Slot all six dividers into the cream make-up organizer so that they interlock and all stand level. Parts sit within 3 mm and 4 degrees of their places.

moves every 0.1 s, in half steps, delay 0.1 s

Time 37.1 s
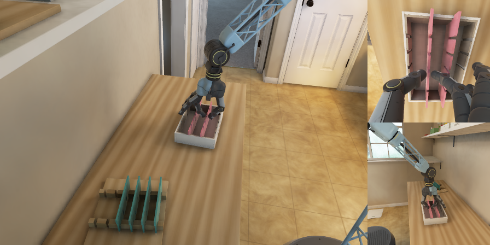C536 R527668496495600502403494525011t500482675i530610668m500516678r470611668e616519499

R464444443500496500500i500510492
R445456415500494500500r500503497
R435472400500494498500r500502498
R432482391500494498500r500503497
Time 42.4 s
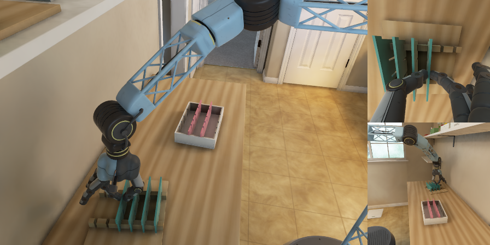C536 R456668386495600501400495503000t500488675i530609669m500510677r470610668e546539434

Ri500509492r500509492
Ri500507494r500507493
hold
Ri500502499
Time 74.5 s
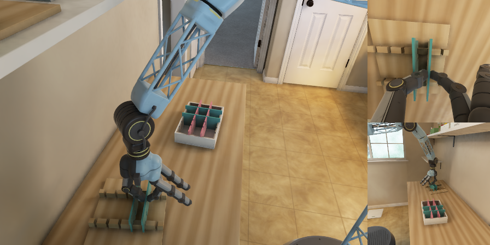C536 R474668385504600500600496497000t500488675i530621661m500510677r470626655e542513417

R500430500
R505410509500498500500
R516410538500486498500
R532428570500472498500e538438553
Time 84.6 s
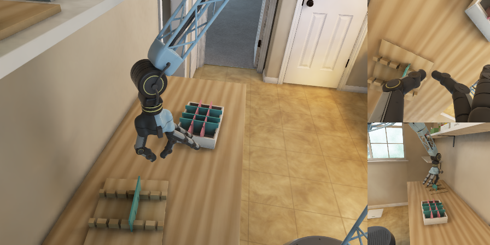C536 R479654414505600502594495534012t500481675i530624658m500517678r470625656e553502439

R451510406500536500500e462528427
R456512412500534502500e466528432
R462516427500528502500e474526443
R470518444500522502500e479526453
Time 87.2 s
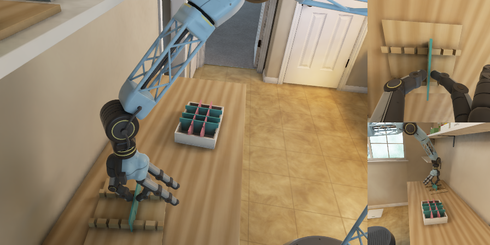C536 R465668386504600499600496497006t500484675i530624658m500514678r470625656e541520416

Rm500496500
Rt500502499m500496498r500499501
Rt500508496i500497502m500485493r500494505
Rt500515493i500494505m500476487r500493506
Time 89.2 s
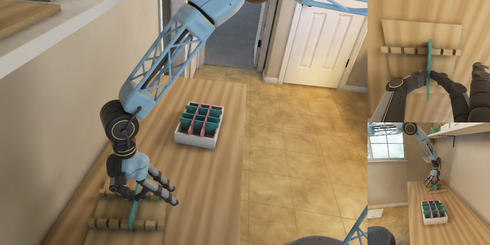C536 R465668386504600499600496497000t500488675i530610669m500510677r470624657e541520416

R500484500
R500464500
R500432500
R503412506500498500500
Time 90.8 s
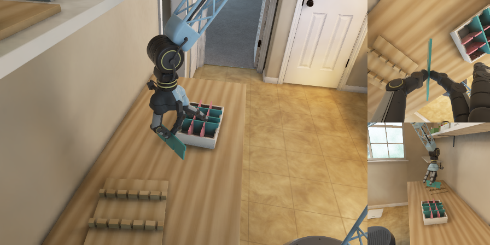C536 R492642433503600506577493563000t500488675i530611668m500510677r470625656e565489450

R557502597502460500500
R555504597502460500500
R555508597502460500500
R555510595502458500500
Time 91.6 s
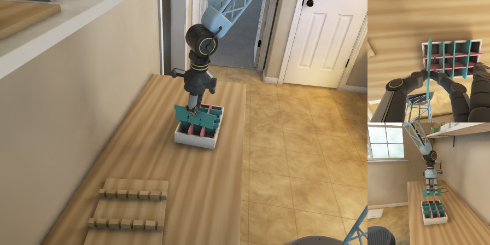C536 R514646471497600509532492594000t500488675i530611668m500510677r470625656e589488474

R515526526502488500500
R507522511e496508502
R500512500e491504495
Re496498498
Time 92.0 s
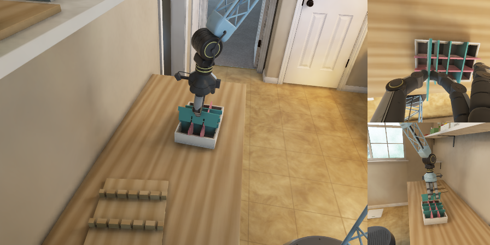C536 R517651476496599510525491596000t500488675i530611668m500510677r470625656e592491478

hold
hold
hold
R500502500498500502500
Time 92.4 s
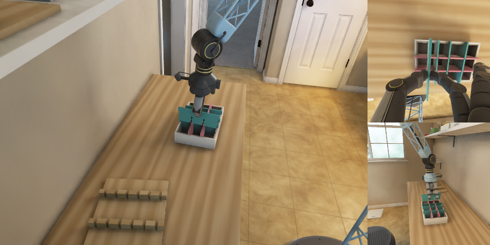C536 R517651476496599510525491596000t500488675i530611668m500510677r470625656e592491478

R502506502
R502508502
R500508500
R498510498
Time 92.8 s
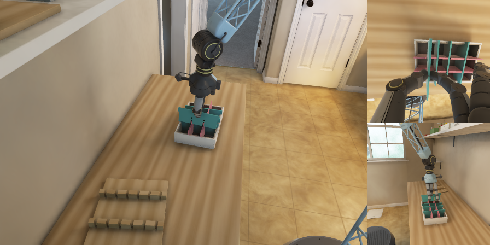C536 R517652477496600509525492596000t500488675i530611668m500510677r470625656e592492479

R500512498
R500512500
R500512500
R500512500
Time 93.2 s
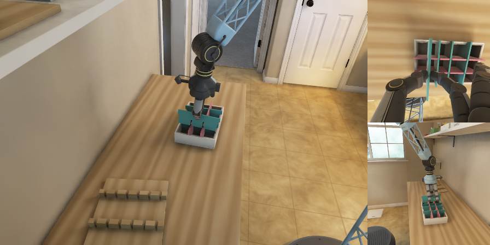C536 R517654476496600509525492596000t500488675i530611668m500510677r470625656e591494479

R502512500
R500510500
R500508500
R502506500
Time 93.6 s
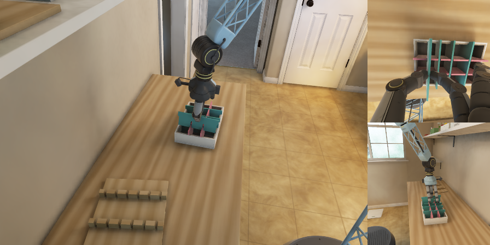C536 R517657476496600509525492596000t500488675i530611668m500510677r470625656e590496479

R504506498
R502504498498500500500
R500504498498500498500
R498506502498500496500
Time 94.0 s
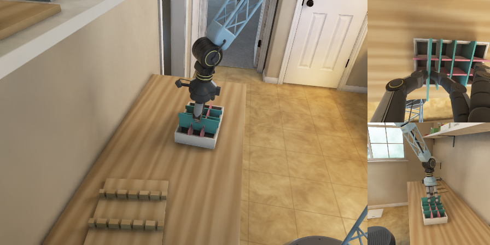C536 R517658476496600508525493597000t500488675i530611668m500510677r470625656e590497479

R496506502499500494500
R496508502499500492500
R496508502499500492500
R496510500
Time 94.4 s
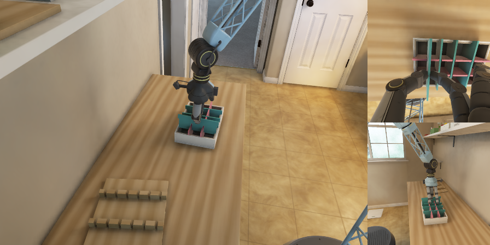C536 R517660476501600507525493597000t500488675i530611668m500510677r470625656e590500480

R496510500498500498500
R498510502
R500510502
R500512498
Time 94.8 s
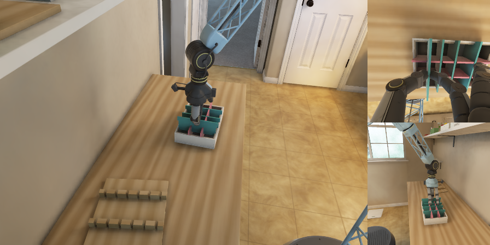C536 R516662477502600506525493597000t500488675i530611668m500510677r470625656e589504480

R500512498
R500512500
R500512500
R500512500
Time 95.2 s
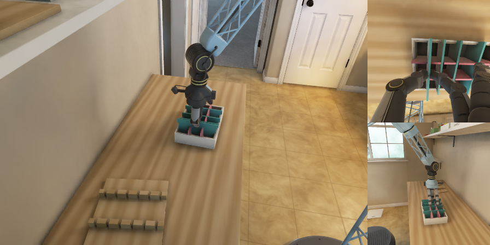C536 R516664477502600506525493597000t500488675i530611668m500510677r470625656e588505480

R500512500
R500510500
R500510500
R500512500
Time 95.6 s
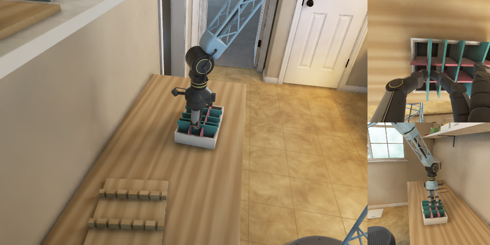C536 R516667477502600506525493597000t500488675i530611668m500510677r470625656e587507481

R500512498
R500510498
hold
R500500500
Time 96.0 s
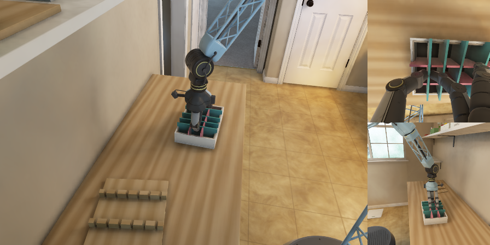C536 R516669476502600506525493597000t500488675i530611668m500510677r470625656e586509480

hold
Rt500514494i500504497m500476488r500501499
Rt500507497i500502499m500489495
Rt500499500i500499501m500499500r500499500
Rm500501500r500499501
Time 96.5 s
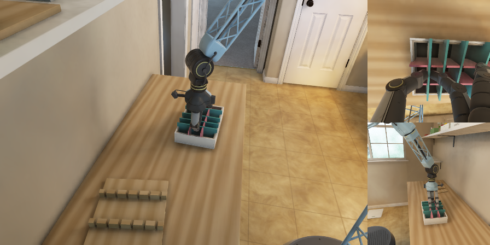C536 R516669477502600507525493597000t500488675i530614666m500511677r470626656e586509480

Rt500499500
Rm500500499
Rt500498500m500501500
Rt500497500m500503500
Rt500497500
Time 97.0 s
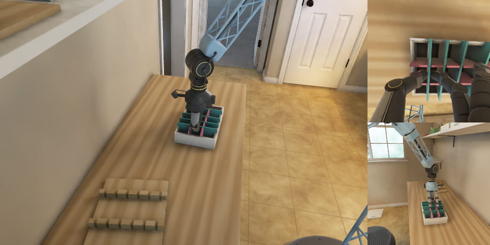C536 R516669477502600507525493597004t500485675i530611668m500513677r470625656e586509480

Rt500499500
Rm500501500
R500486500
R500468500
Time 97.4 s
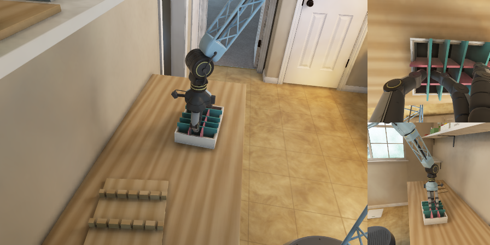C536 R516669476502600507525493597008t500483675i530611668m500514677r470625657e586509480

R502440498503500506500t500499500i500505497m500501500
R506418497509500513500i500508494e515404476
R506424497512500518500t500498501i500510492m500502501
R507452495512500516500i500509492
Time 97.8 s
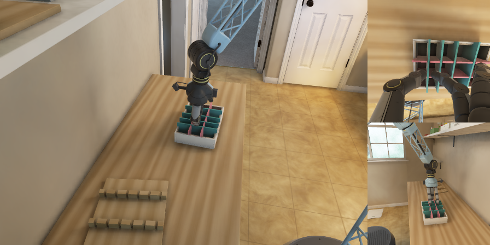C536 R516658477498600509525492596009t500483675i530614666m500515677r470625657e589498478

R507478495510500515500i500505495
R506484499510500515500t500499500i500505496
R509482495510500515500
R511482493510500515500i500505496e493466471
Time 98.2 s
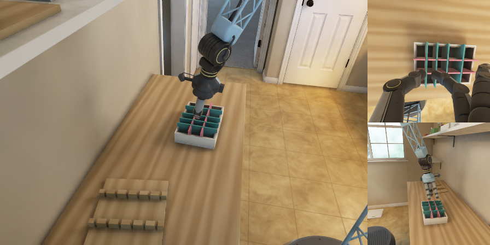C536 R517651476486598517526487596012t500481676i530619662m500516678r470625657e587484470

R509482493510500515500i500505496e511478495
R509484495510500515500i500503497e526492517
R511484495510500517500e536502532
R511484495512500518500i500502498
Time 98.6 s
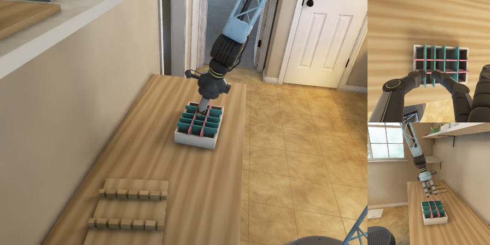C536 R519647475476594524528483595012t500481676i530624658m500517678r470625657e588479468

R507482495512500520500
R507484495512500520500
R509480495514500522500
R513468491519500530500
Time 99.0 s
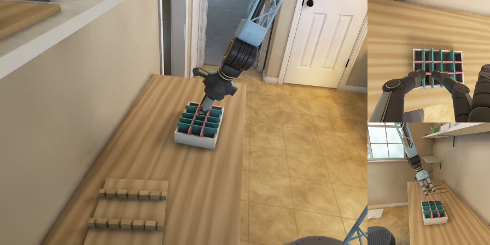C536 R520644474464588532530479593013t500481676i530623659m500517678r470625657e597482476

R516458488522500537500
R515452490520500533500
R509456493514500522500
R502472496507500511500
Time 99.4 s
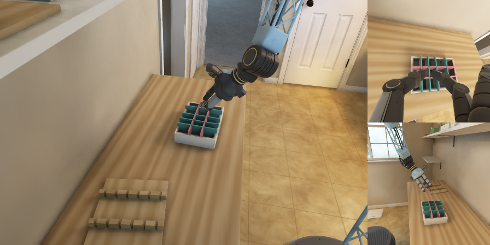C536 R523635472447574542535473590013t500481676i530623659m500517678r470625657e606487485

R502490500504500504500e513506510
Re507508507
hold
hold
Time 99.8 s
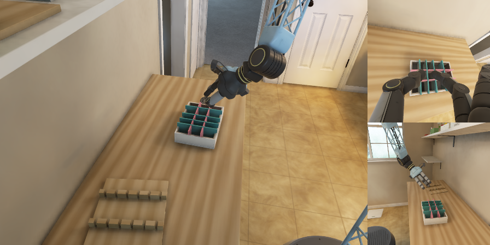C536 R523632472444569545537472589013t500481676i530623659m500517678r470625657e609488486

hold
R500500500
hold
hold
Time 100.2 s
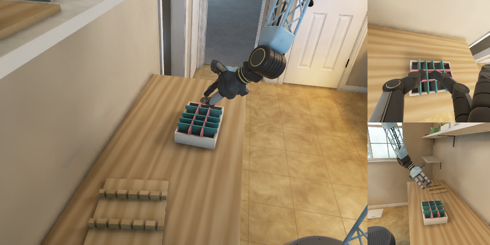C536 R523632472444569545537472589013t500481676i530623659m500517678r470625657e609488486

hold
hold
hold
hold
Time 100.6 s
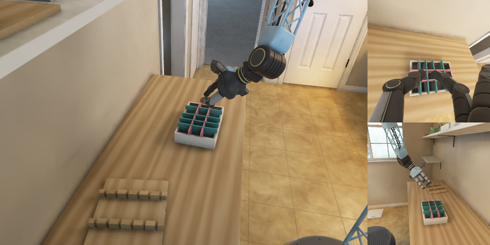C536 R523632472444569545537472589013t500481676i530623659m500517678r470625657e609488486

hold
hold
hold
hold
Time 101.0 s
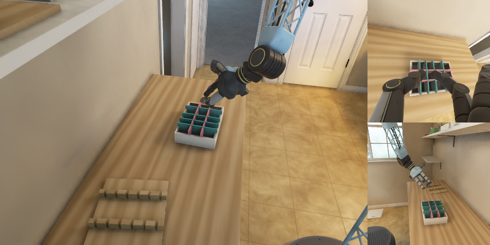C536 R523632472444569545537472589013t500481676i530623659m500517678r470625657e609488486

done
